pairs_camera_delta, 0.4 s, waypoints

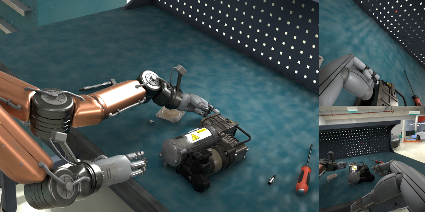R -87 111 1102, -3 -4 100, 99 -11 2, 81, tips 13 -10 103, 18 89 104, 3 90 105, -11 90 102. L 159 18 1483, 86 45 -22, -27 4 -96, 0, tips 18 -37 67, 15 -39 104, 5 -37 63, -9 -34 56. Camera 874, 9 -84 -54

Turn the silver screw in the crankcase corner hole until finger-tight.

R: position x=+0 y=+1 z=+0 | L: position x=-8 y=+0 z=-7 rotation rx=-0.1 ry=+0.0 rz=+0.3 thumb thumb_x=+0 thumb_y=+0 thumb_z=+0 index index_x=+0 index_y=-1 index_z=+1 middle middle_x=+0 middle_y=+0 middle_z=+0 ring ring_x=+0 ring_y=+0 ring_z=+0
